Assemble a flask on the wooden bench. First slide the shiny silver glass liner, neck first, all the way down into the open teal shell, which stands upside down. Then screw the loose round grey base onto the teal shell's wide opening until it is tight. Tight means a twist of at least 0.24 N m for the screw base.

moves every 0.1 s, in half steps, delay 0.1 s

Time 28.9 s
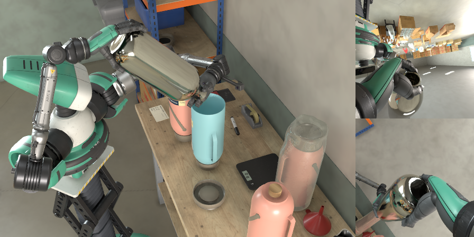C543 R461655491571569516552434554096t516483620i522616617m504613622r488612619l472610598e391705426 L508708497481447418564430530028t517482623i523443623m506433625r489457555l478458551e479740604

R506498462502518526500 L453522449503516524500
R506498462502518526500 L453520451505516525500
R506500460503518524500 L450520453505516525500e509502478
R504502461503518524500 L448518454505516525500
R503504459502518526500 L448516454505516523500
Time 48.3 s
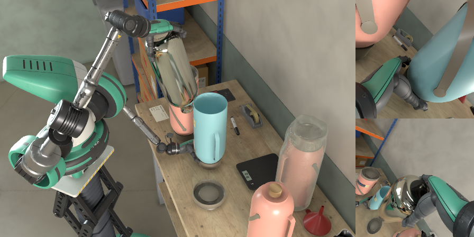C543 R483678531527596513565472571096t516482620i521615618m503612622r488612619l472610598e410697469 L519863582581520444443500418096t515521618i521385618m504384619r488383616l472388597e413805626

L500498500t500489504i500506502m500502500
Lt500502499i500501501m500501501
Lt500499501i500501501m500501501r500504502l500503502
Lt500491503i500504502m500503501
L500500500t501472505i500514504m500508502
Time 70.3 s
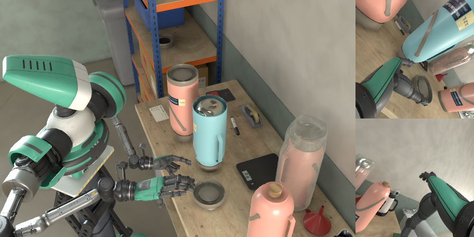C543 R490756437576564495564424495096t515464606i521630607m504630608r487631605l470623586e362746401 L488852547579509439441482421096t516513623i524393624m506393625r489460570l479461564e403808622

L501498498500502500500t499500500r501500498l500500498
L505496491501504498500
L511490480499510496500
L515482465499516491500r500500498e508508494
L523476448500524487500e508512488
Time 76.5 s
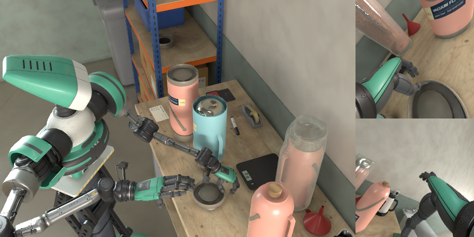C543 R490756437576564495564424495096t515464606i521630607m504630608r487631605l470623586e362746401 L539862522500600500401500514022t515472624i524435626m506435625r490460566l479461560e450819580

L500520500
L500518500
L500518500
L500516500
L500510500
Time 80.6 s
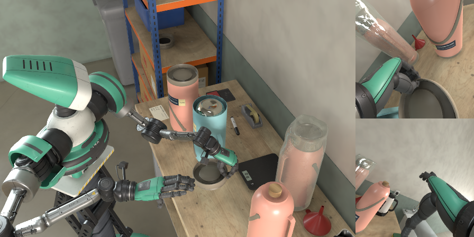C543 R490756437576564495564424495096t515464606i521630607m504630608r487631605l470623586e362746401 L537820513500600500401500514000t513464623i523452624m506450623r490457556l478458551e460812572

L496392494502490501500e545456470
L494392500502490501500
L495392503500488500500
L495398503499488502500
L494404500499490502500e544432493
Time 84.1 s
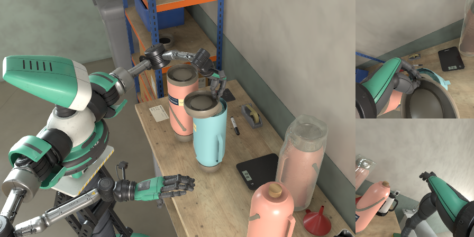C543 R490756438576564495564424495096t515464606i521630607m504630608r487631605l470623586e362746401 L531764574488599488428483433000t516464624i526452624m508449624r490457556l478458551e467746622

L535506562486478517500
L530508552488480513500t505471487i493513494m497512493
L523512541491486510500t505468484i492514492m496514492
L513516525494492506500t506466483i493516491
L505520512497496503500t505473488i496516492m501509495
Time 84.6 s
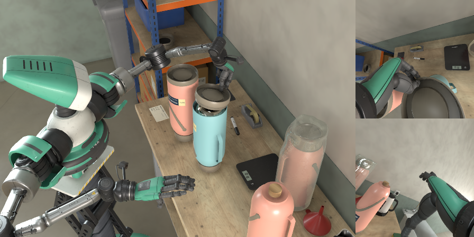C543 R490756438576564495564424495096t515464606i521630607m504630608r487631605l470623586e362746401 L539767588478594474443466425000t516464624i524451625m505451623r490457556l478458551e468747622

L501518503t504474489i495515493
L500516500
L500514500t504473488
L500512500
L498510499t505471486m497510494
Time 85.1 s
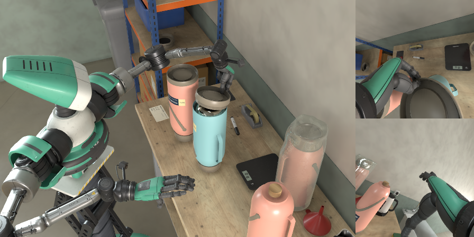C543 R489756437576564495564423495096t515464606i521630607m504630608r487631605l470623586e362746401 L539771589478594473444466425000t515465624i524452625m508450623r490457556l478458551e467748623

L498512499t506467484i494516491m497512493
L502512501502500501500t506464481i494518490m496514492
L503510503504500499500t507463480m497515491
L501510503509500497500m499514492
L500508500513500494500i495519489
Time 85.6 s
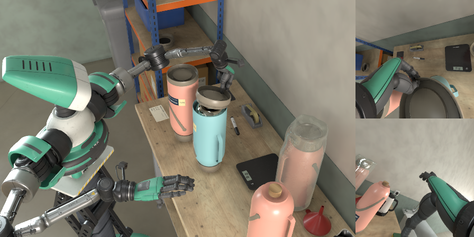C543 R489756437576564495564423495096t515464606i521630607m504630608r487631605l470623586e362746401 L539771589480595476443469424000t515464624i523451625m506451623r490457556l478458551e467748623

L498508499513498494500
L497508497511500493500
L497508497513500492500
L497508497513500492500
L496508494513500494500
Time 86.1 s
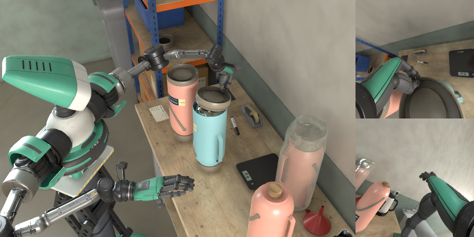C543 R489756437576564495564423495096t515464606i521630607m504630608r487631605l470623586e362746401 L539771588488598486442482421000t515464623i523451625m506450623r490457556l478458551e466749624

L496508494511500493500
hold
L500512500501500503500
L501512498
L501512498t506464481i494520489
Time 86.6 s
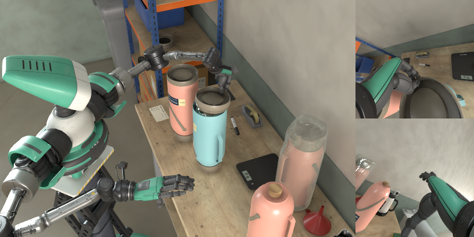C543 R489756437576564495564423495096t515464606i521630607m504630608r487631605l470623586e362746401 L538770588491599490441486420000t515463623i523451625m506450623r490457556l478458551e466749624

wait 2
L500508500
L500504500499500502500
L499500502494500504500e497492501
L499498504489500509500
L496498505486500512500
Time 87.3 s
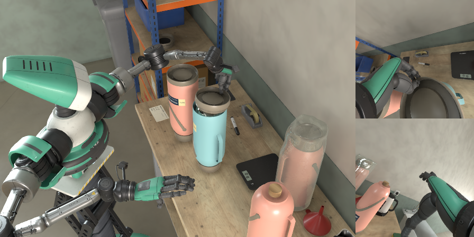C543 R490756437576564495564424495096t515464606i521630607m504630608r487631605l470623586e362746401 L538770588488598487442482420000t515463623i524451625m506450624r490457556l478458551e466748624

L496498505482502515500t505470486i494517491m499511493
L496498505483502513500t504475489i495515492m499509495
L499500504487500508500m499509495
hold
L500498500
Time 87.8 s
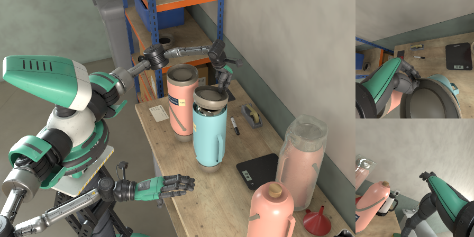C543 R490756438576564495564424495096t515464606i521630607m504630608r487631605l470623586e362746401 L537770589478594474444466424000t515464624i524452624m506450624r490457556l478458551e466748624

hold
hold
hold
hold
L499498497498500499500
L498496493497498497500
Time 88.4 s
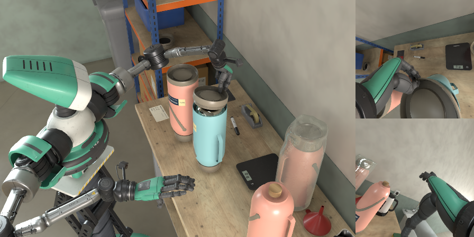C543 R490756438576564495564424495096t515464606i521630607m504630608r487631605l470623586e362746401 L537770588479594473444466424000t515464624i524452624m506450624r490457556l478458551e466748624

L496498492499498496500
L496500492
L496504494505500497500
L497506497505500497500
L498508499505500497500
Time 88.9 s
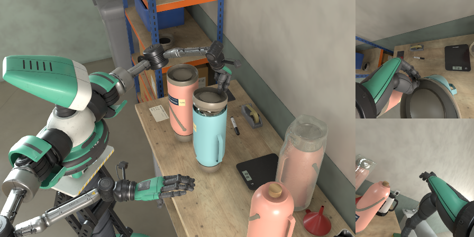C543 R490756438576564495564424495096t515464606i521630607m504630608r487631605l470623586e362746401 L536770587482595475444469423000t515464624i524452624m506450624r490457556l478458551e465748624

L500510500503500497500
L500508500503500497500
L501504503503500497500
L501500503503500497500
L501498503505500497500
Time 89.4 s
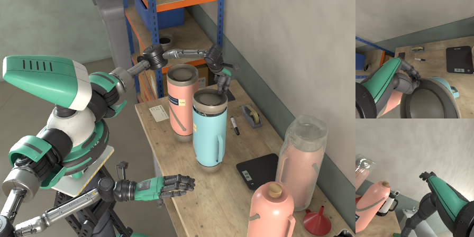C543 R490756438576564495564424495096t515464606i521630607m504630608r487631605l470623586e362746401 L537772587485597479443474422000t515464624i524452624m506450624r490457556l478458551e465749625

L501498503508500496500
L500498500509500492500
L497498497511500493500
L497498497511500493500
L497498495511500491500
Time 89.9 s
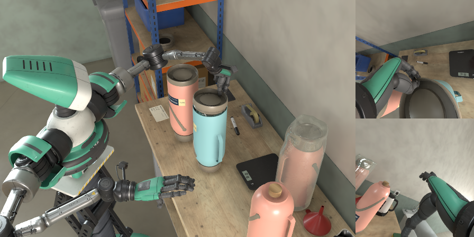C543 R489756437576564495564424495096t515464606i521630607m504630608r487631605l470623586e362746401 L537772587491599487442484420000t515464624i524452624m506450624r490457556l478458551e465749625

L496498494511500491500
L496498494511500493500
L496500494511500493500
Lt506470486i494517491m499512493
L497502497500500500500t506467484i494518490m498514492
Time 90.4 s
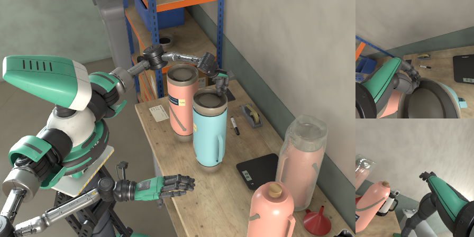C543 R490756437576564495564424495096t515464606i521630607m504630608r487631605l470623586e362746401 L536772586497600496441495420000t515464623i524451624m505449624r490457556l478458551e465749625

hold
Li494519490m501514491
hold
hold
L501502498503500499500
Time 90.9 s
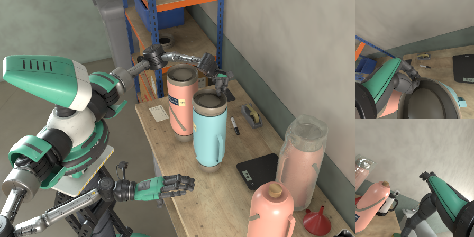C543 R490756438576564495564424495096t515464606i521630607m504630608r487631605l470623586e362746401 L536772586497600495441494420000t515463623i523451625m506450624r490457556l478458551e465749625

L499502497506500496500
L497502497508500494500
L497504497511500493500t507466483i494520489m499515491
L496506494511500493500t507465481i494521488m499516490
L496506492508500494500m499517489
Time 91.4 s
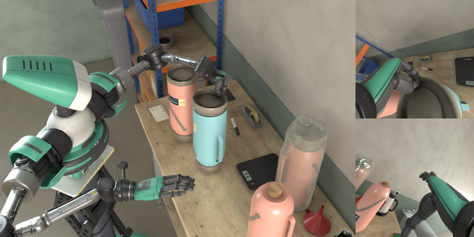C543 R489756438576564495564424495096t515464606i521630607m504630608r487631605l470623586e362746401 L536772586501600501441502419000t515463623i524450625m506449625r490457556l478458551e465749625

L497504495506500496500t507466482i494522487
L499504497
hold
hold
L502498501499500504500
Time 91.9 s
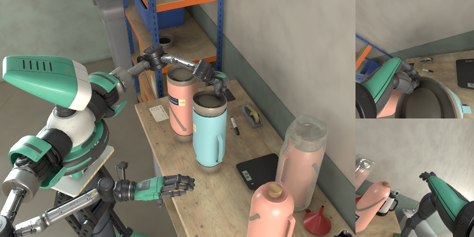C543 R489756438576564495564424495096t515464606i521630607m504630608r487631605l470623586e362746401 L535773585504600504441506419000t515462623i523450625m505448625r490457556l478458551e465750625

L503492503496500507500
L505492504491500510500
L506492506489500509500
L506494508492500506500
L504496508495500503500
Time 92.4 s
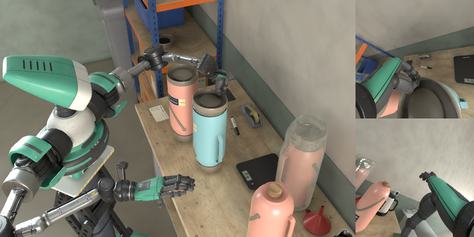C543 R490756437576564495564424495096t515464606i521630607m504630608r487631605l470623586e362746401 L536771586497600496441495420000t515463623i523450625m505449624r490457556l478458551e465749625

L504498506
L503500503503500499500
L501500503505500497500
L500502500505500497500
L500504500506500496500
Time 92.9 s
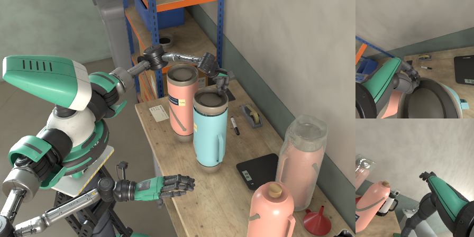C543 R489756437576564495564424495096t515464606i521630607m504630608r487631605l470623586e362746401 L537771587498600498441497420000t515463623i523450625m505449624r490457556l478458551e465749625

L498506499506500496500
L498506499503500497500
L499506497503500497500
L499506497t506466482m499517489
hold
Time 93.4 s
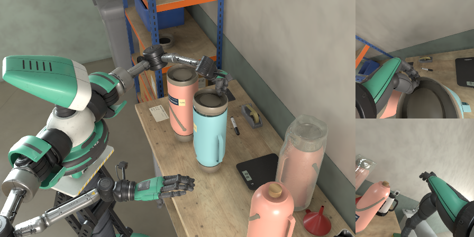C543 R489756438576564495564423495096t515464606i521630607m504630608r487631605l470623586e362746401 L536772587501600501441502420000t515462623i523450625m506449624r490457556l478458551e465750625

hold
hold
hold
L500498500497500503500
L501496503492500506500
L503496505491500508500
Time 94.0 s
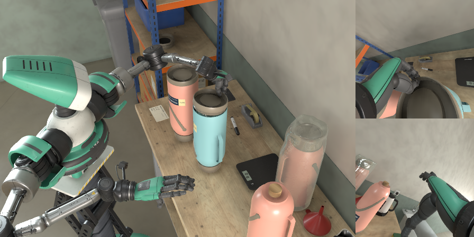C543 R489756437576564495564424495096t515464606i521630607m504630608r487631605l470623586e362746401 L536772587500600500441500420000t515462623i523450625m506449624r490457556l478458551e465750625

L502496507491500508500
L502496507492500506500
L500498506
L499500504503500499500
L500502500506500496500t504474489i496517491m499513492
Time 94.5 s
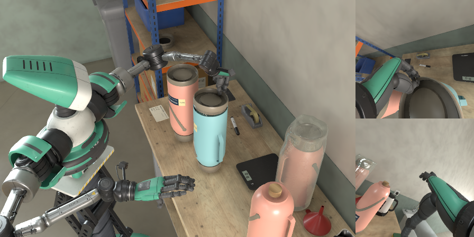C543 R490756437576564495564424495096t515464606i521630607m504630608r487631605l470623586e362746401 L536772588494600493441491420000t515463623i523450625m506450624r490457556l478458551e465749626

L501500498506500496500t501491497i499506497m500505497
L500500500t500501500i500499500m500499500
hold
Lt500501500i500498500m500498500
Lt500501500i500498500m500498500
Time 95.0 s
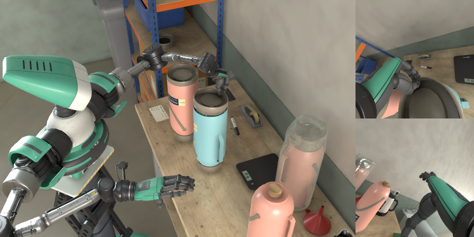C543 R490756437576564495564424495096t515464606i521630607m504630608r487631605l470623586e362746401 L536772588497600496441495420002t515466624i523449625m506448624r490457556l478458551e465750626

Lt500504499i500492500m500493500r500501501l500501501
Lt500508500i500488500m500489501r500501502l501503503
Lt500508500m500490501r500502506l501503504
Lt500504501r500501504l501502505
Lt500499501r500503504
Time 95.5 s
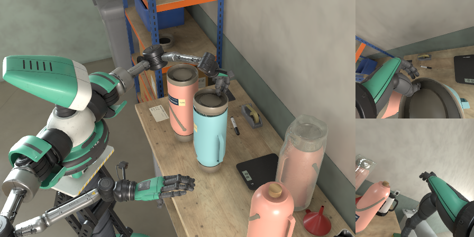C543 R490756438576564495564424495096t515464606i521630607m504630608r487631605l470623586e362746401 L537772588497600496441495420022t515474624i523437625m506437625r490459559l479461554e465750626

Lm500499500r500501505
Ll500500502
hold
Lr500500502l500500502
Lr500500501
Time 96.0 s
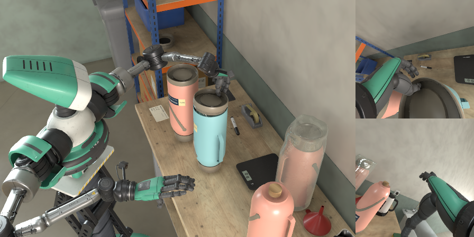C543 R490756438576564495564424495096t515464606i521630607m504630608r487631605l470623586e362746401 L537772588497600496441495420021t515472625i523436625m506435625r490460566l478461559e465750626

Ll501500502
L500498500t500502499i501497500m500497500
L500492500t500503499i501495500m500496500
L498484499t500502500i500497501m500497501
L494476494500496500500t500507500i500493500m500494500e502478494
L488472486502494501500t500511500i500489500m500489500e500460494
L481474475503492499500t501516500i500485500m500484500e499448491
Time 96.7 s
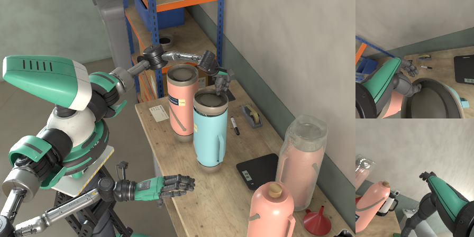C543 R490756438576564495564424495096t515464606i521630607m504630608r487631605l470623586e362746401 L536768587497600496442495419032t515477624i524430625m506430625r490460566l479461560e465745625

L474482469503488499500i500488500e495442490
L469486465503484499500e494438486
L463490463504482499500t500503500e496440480
L467496464504482499500e498448479
L474502471503486499500e498460480
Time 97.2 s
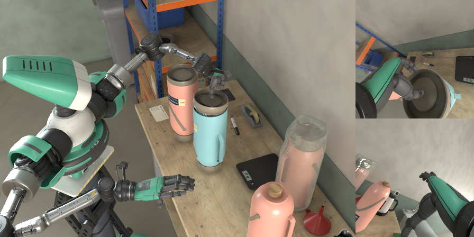C543 R490756437576564495564424495096t515464606i521630607m504630608r487631605l470623586e362746401 L528764578499600499453499412060t515491624i524416625m506415626r490460566l479461560e464730620

L483508482503492499500e499478489
L490516491502496501500
L497518497
L500518500
L500514500
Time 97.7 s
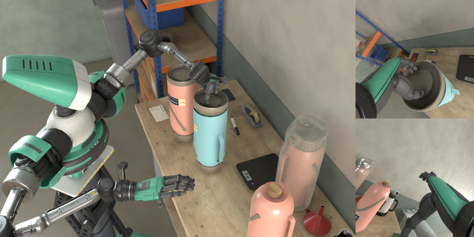C543 R490756437576564495564424495096t515464606i521630607m504630608r487631605l470623586e362746401 L525767574500600501459501409061t515491624i524416625m506415626r490460566l479461560e464727619

L498514499500500500500
L500518500t500499500
L501522503
L503524503m500501500
L503526503
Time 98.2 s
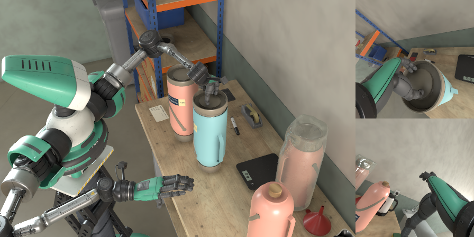C543 R489756437576564495564423495096t515464606i521630607m504630608r487631605l470623586e362746401 L524768574501600499459500409061t515491624i524415625m506414625r490460566l479461560e464728620

hold
L502526501t500500501m500502500
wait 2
L503522503t499500501m500502501
L502516501
L502512501
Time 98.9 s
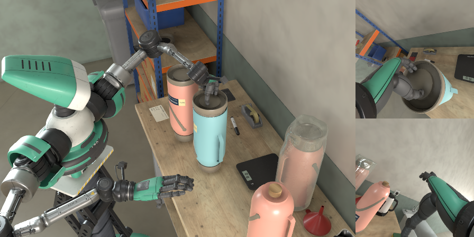C543 R489756437576564495564423495096t515464606i521630607m504630608r487631605l470623586e362746401 L524767574501600498459499409061t515491624i524416625m506415625r490460566l479461560e464729620

L500508500
L500506500
L500504500m500502500
Lt499501500i500501500
L499504502t500496499i500503500m500503499r500500499l500500499
L499504504t500492499i500505500m500505499r500500497l500500497
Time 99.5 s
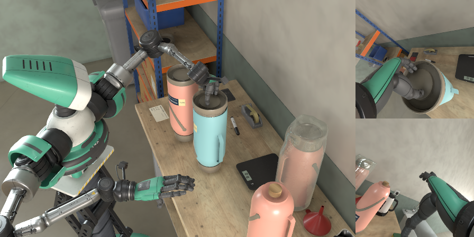C543 R489756437576564495564423495096t515464606i521630607m504630608r487631605l470623586e362746401 L524767574500600500459500409060t515491625i524417625m506416626r490460566l479461560e464728619

L499504504502502501500l501500497
L499504502502516501500t500495500i500501500m500503499r500500497
L499504502500532500500t500499500r500500497l501500497
L499504502500544500500t499501500i500499500m500501500
L499504502502552501500t498502500r500499498l500499499e485548533
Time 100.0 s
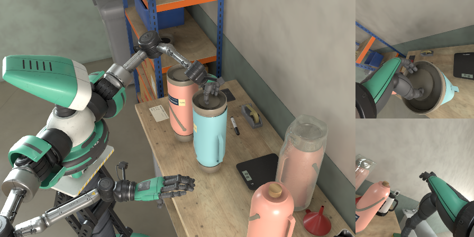C543 R490756437576564495564424495096t515464606i521630607m504630608r487631605l470623586e362746401 L524767574500600499441499419055t518488624i524419625m506418625r490460561l479461555e462732624

L499504502503552499500t498500500i500498500m500499500r500499500
L499504504501546498500t498503500i500497500m500498500r500500504l500500504
L499504502500528500500
L501504503502510501500t497503500r500500504l500501504
Lt496502500
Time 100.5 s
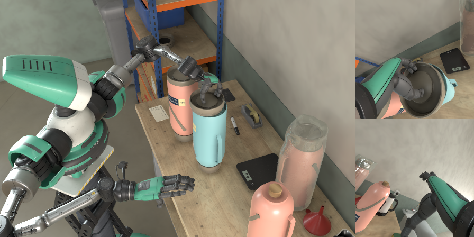C543 R489756438576564495564423495096t515464606i521630607m504630608r487631605l470623586e362746401 L524767574500600499419499441059t517490624i524416625m506416625r490460564l479461558e459740629

Ll500500501
L499502502t497499500i500501500
L499498502t499494500i500503500m500502500l500500499
L497492501501504498500t500488500i499506500m500505500r500500498l500500498
L496488501501520498500t502478497i499510499m500510498r500500497l501500497
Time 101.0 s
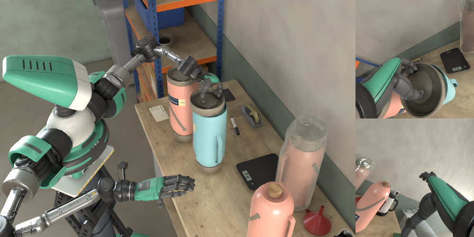C543 R490756437576564495564424495096t515464606i521630607m504630608r487631605l470623586e362746401 L524767574499600500419500441057t515489624i524418625m506417625r490460566l479461559e459740629

L492490499500540500500t502473494i499514498m500514497
L490496499499566502500t500506500i501498500m500499500r500500502l500500502
L490498499499582502500m500494502r500500502l500500502
L491500501499582502500
L494502500500574500500t499508501r500500501l500500501
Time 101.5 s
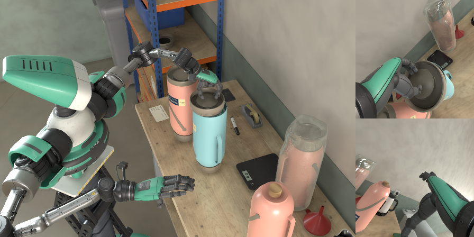C543 R489756438576564495564424495096t515464606i521630607m504630608r487631605l470623586e362746401 L522766574498600500400498498049t515484624i524421625m506420625r491460565l479461559e451753636

L496506499500552500500
L500508500500528500500
L500508500500512500500
L498508499
hold
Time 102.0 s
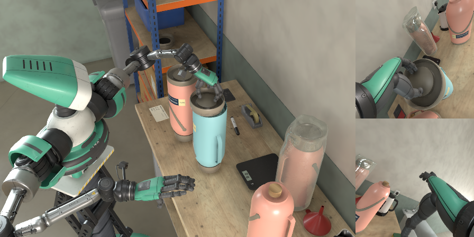C543 R490756437576564495564424495096t515464606i521630607m504630608r487631605l470623586e362746401 L521767574499600501403499525052t515487624i524420625m506420625r491460566l479461560e449758637

L500504500
L502504501499500502500
hold
L500504500
hold
hold
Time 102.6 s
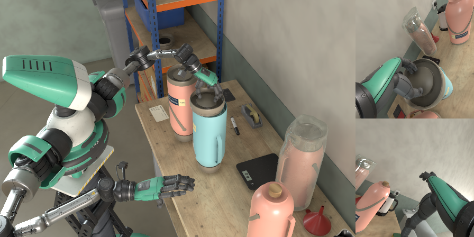C543 R489756437576564495564424495096t515464606i521630607m504630608r487631605l470623586e362746401 L521767574499600501403499525052t515487624i524420625m506420625r491460566l479461560e449758637

L503502499
L505502497
L507502498t501500500
L508502496
L508504496
L505504497
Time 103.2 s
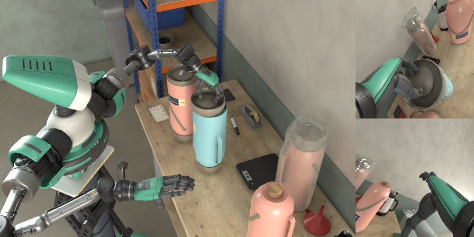C543 R489756438576564495564423495096t515464606i521630607m504630608r487631605l470623586e362746401 L523767573498600501403498525053t515488624i524420625m506420625r491460566l479461560e450756637

L505504497
L507504498t501498500m500498500
Lt501497500
L505504497
Lt500496500
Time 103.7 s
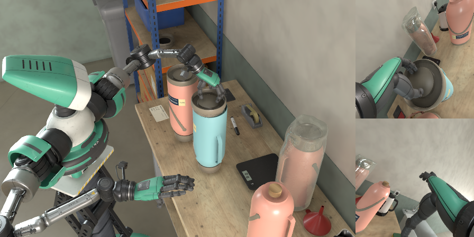C543 R489756438576564495564423495096t515464606i521630607m504630608r487631605l470623586e362746401 L524768573498600501403498525054t515489624i524420625m506420625r491460566l479461560e450755636

hold
Li499500501m500499501
Lt500495500
hold
Lt501495500m501500500
Lt501495500
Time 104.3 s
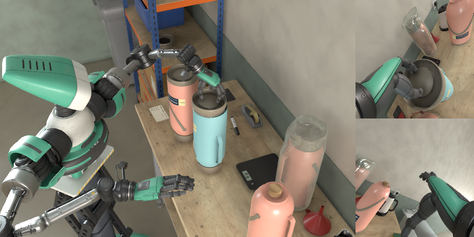C543 R489756437576564495564423495096t515464606i521630607m504630608r487631605l470623586e362746401 L524767573498600501403498525054t515488624i523420626m506419626r491460566l479461560e450755636

L504504499500504500500
L506504500500510500500t501494500i500500499m500501500
L507504498498518499500
L509504499498522499500i501500499m499501500
L509504499501522498500
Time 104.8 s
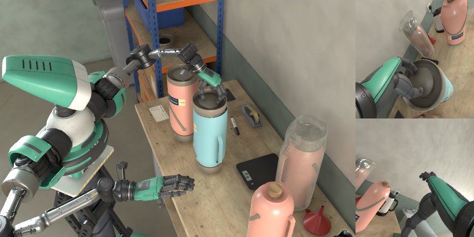C543 R489756437576564495564423495096t515464606i521630607m504630608r487631605l470623586e362746401 L525767572498600500407498536051t516486625i523420625m507420626r491460566l479461560e450755636

L506506500501524498500
L506506500498526499500t499497500
L506506500498528499500t498497500
L504506499499530497500t497497500
L504508499499532497500
